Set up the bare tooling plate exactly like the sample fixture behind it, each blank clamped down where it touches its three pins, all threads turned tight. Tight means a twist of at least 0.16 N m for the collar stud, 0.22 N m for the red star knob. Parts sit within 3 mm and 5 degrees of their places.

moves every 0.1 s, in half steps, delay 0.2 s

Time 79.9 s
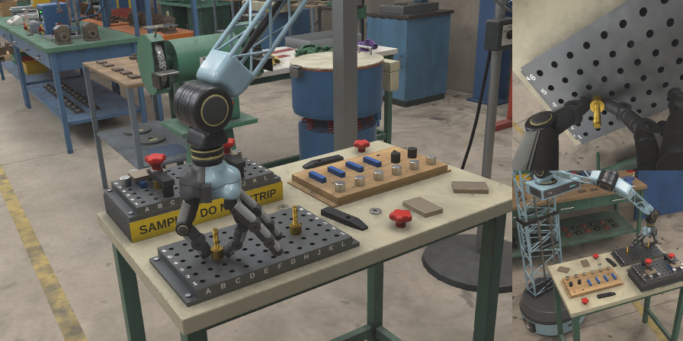C521 R472632495500600500600500499020t500477675i530615665m500520677r470615665e548488538

R500498500500596500500i500492505r500493505
R498498500500606500500i500492505r500492505
R498498502500604500500i500493504r500495503
R499498504500598500500r500501499
R500498502500600498500r500501499
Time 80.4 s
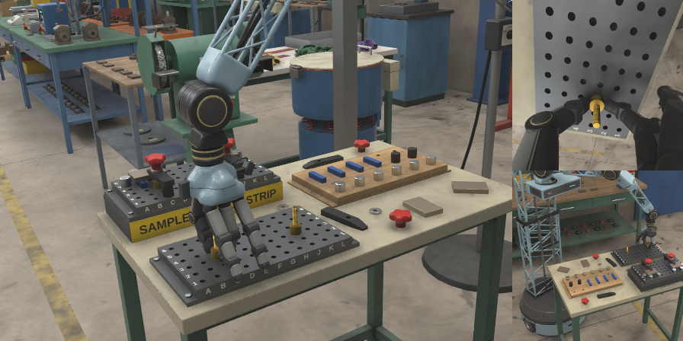C521 R472632495500600500555500417020t500476675i530602673m500519677r470603673e544476521

R500498500500602498500i500498501r500499500
R500498500500604500500
R500498500502604500500i500498501r500497502
R500498500502604500500r500496502
R500498500500606500500
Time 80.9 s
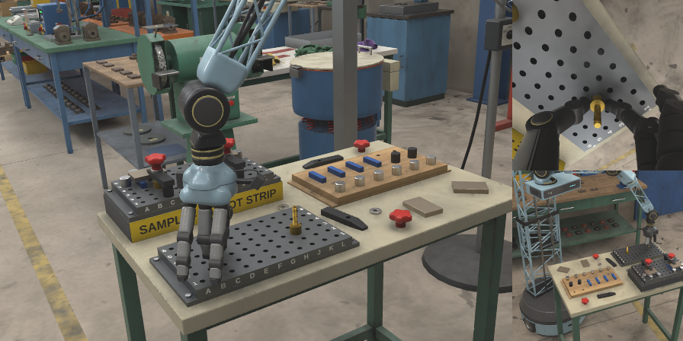C521 R472632495500600500467499406020t500477675i530598675m500520677r470601674e542472511

R500498500500610500500r500499500
R500498500500610500500i500499500r500499500
R500498500500610500500
R502498500500610500500i500499500r500497501
R502498500500610500500i500498501
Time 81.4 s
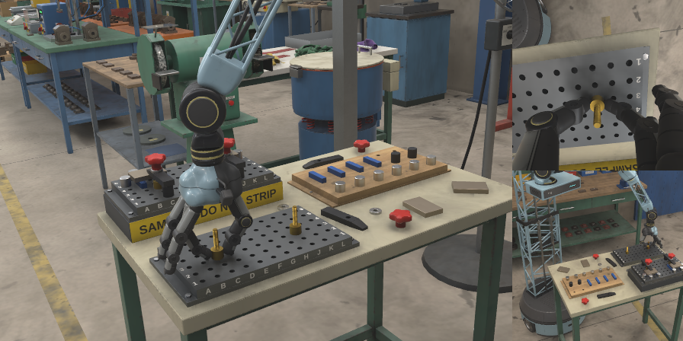C521 R472633495500600500403500476020t500477675i530597676m500520677r470597675e541470499

R500498500500610500500
R500498500500610500500
R500498500500608500500
R500498500500606500500
R500498500500604500500
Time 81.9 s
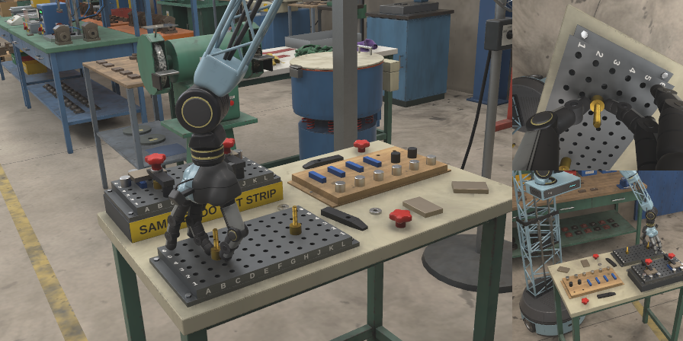C521 R472633495500600500428500569020t500477675i530595677m500520677r470595676e540471487

R500498498500604500500
R500498498500602500500
R500498500500602500500
R500498500500600500500
R500498498500598500500
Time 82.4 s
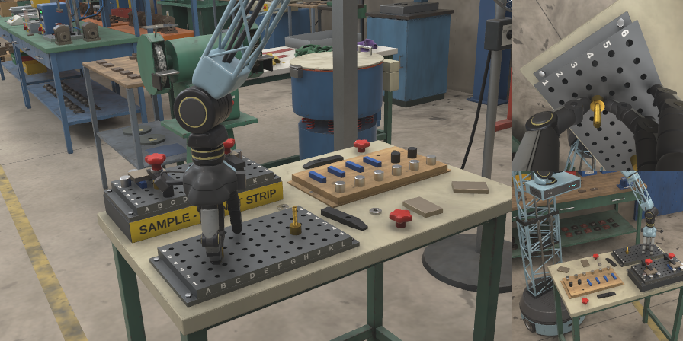C521 R472633496500600500514500599020t500477675i530595677m500520677r470595676e541473476

R500498500500596500500
R500498500500594500500e508518455
R500498500500594500500
R500500500502598500500e515538431
R500500500500598500500e521560412
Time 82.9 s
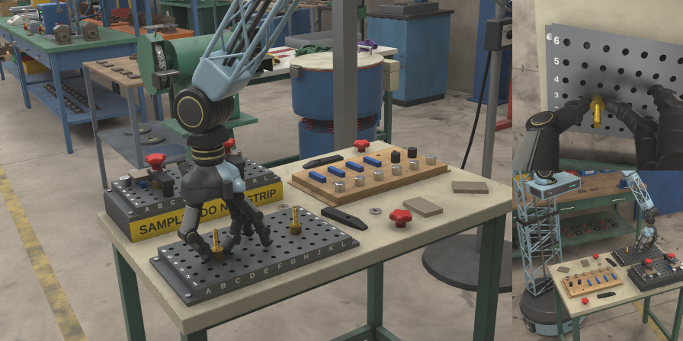C521 R472633496500600499586500551020t500477675i530595677m500520677r470595676e542477465

R500498498500570500500
R500500498500530500500e511528465
R500500502500506500500
R500498500
hold
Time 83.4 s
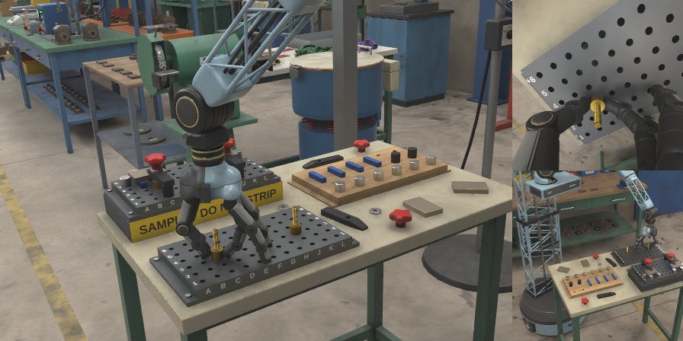C521 R472633496500600500600500494020t500477675i530595677m500520677r470595676e546487451

Rt500509497m500486495
Rt500504499m500493498
Rt500499500m500500501
Rm500501500
Rt500499500
Rt500499500m500500499
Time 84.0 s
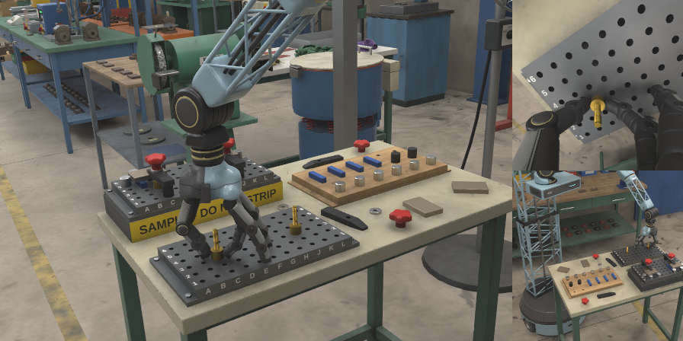C521 R472633495500600500600500495021t500477676i530595677m500521678r470595676e546488450

Rt500498500m500501500
Rt500497500m500502500
hold
Rt500499500
Rt500499500i500515492m500501500r500514492
R502500502500472500500t500499500i500519490m500501500r500517491
R502500502500432500500i500519489m500501500r500517490
R500498502500406500500i500514490m500501500r500515490
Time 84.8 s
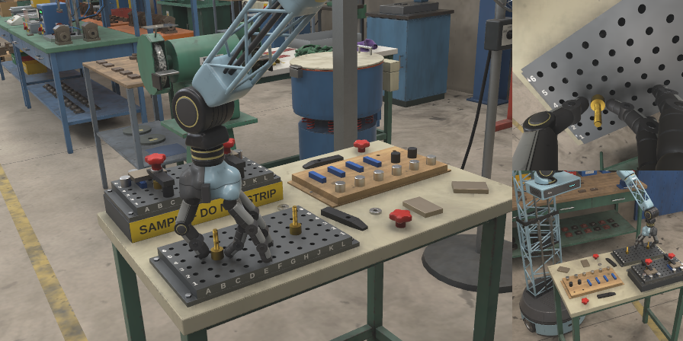C521 R472633495500600500600500495028t500473676i530597676m500524678r470597675e546488450

R500498500500402500500i500509493m500501500r500514490e477428602
R500500500500404500500
R496498499500396502500i500505496r500506495
R498496498500398500500i500505496
R503498494500402500500i500505496
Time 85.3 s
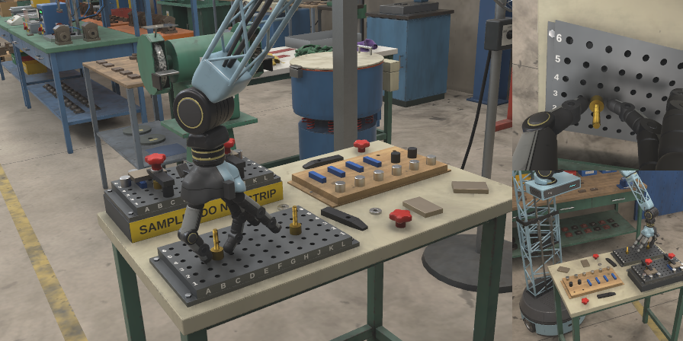C521 R472633496500600500570500571030t500473675i530618663m500526678r470623659e542478464

R500498500500402500500i500504496r500501499
R501500506500400500500i500503497
R502500502500398498500
R500500498500396498500
R500498498500396500500
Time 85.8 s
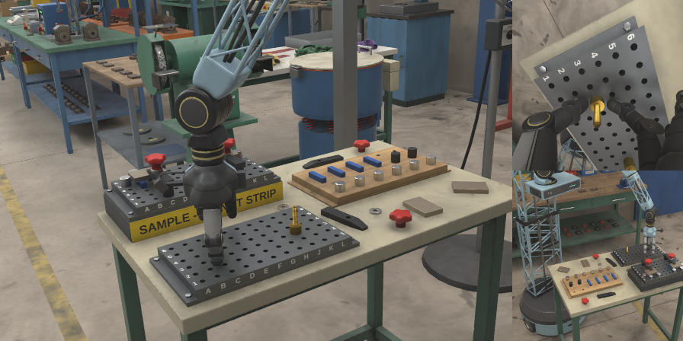C521 R472633496500600501496499600030t500472676i530623658m500526678r470624657e541473476

R502498502498394500500
R502498502498392500500
R500500502500392500500
R500500500500390500500
R500500500500390500500
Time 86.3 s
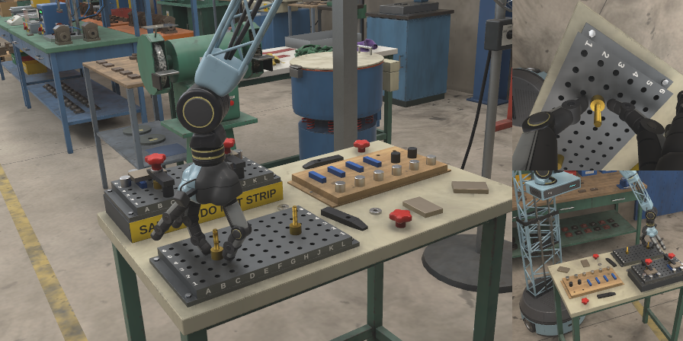C521 R472633495500600500410500544030t500472676i530624657m500526678r470624657e540470488

R500500502500390500500
R502500500500392498500
R502500500500392498500
R500498500500392500500e503506543
R500498502498394500500
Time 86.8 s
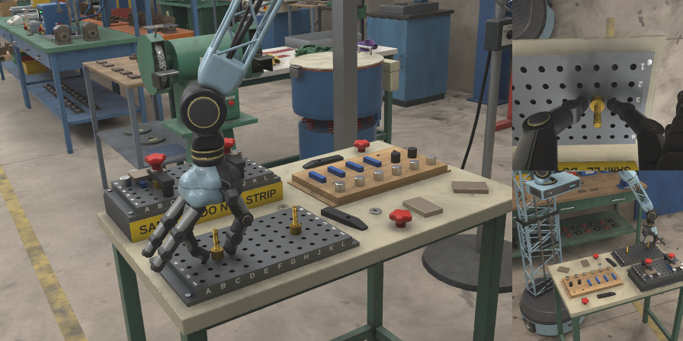C521 R472633495500600500410500457030t500472676i530624657m500526678r470624657e541471500

R500500500498394500500
R500500502500396500500
R500500500500396500500
R502500500500398500500
R502500500500400500500
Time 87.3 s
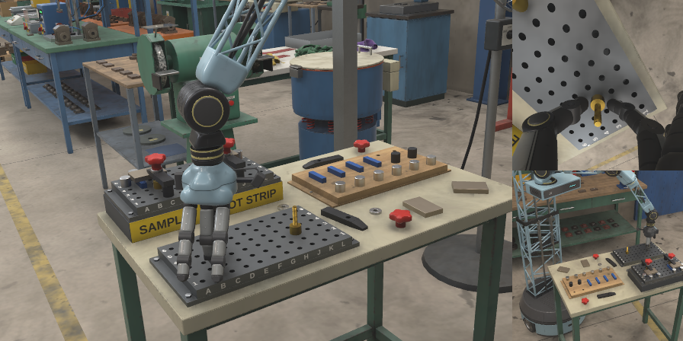C521 R472632495500600500486500401030t500472676i530624657m500526678r470624657e542473512

R500500502500404500500
R500500500500404500500
R500500500498404500500
R502500500498404500500
R502500500500404500500e515534556
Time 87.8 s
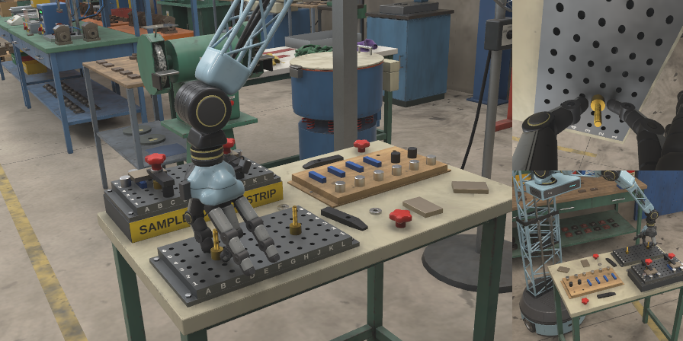C521 R472632495500600501576500435030t500472676i530624657m500526678r470624657e544477522

R502502498500400500500e526560582
R502502500500416500500e526564578
R499500504498456502500
hold
R498498498500500500500
